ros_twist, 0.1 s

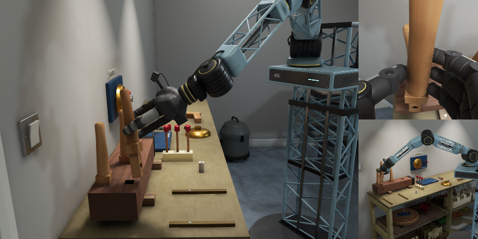R 1005 183 1153, 69 -50 -51, -63 -77 -10, 30, tips 0 -27 175, 30 21 177, 0 26 178, -30 25 178. Camera 1332 1042 1411, -47 -84 -25, -87 50 -2

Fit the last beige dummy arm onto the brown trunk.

twist: {linear: {x: 0.033, y: 0.000, z: -0.022}, angular: {x: -0.48, y: -0.10, z: 0.39}}
gripper: {position: 0.015}
thumb: {thumb_x: 0.000, thumb_y: 0.000, thumb_z: 0.000}
index: {index_x: 0.000, index_y: 0.000, index_z: 0.000}
middle: {middle_x: 0.000, middle_y: 0.000, middle_z: 0.000}
ring: {ring_x: 0.000, ring_y: 0.000, ring_z: 0.000}
